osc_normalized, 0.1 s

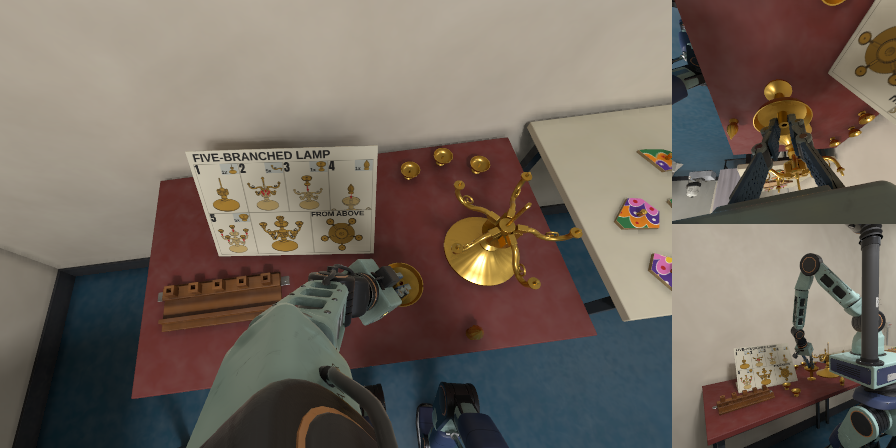R 385 72 139, 27 -48 -83, 87 49 0, 16. Base. Camera 214 183 814, 43 3 -90, -2 -100 -4

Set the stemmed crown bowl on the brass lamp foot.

[0.064, -0.035, 0.146, 0.010, 0.011, -0.021, 1.00, 0.000, 0.000, 0.000]
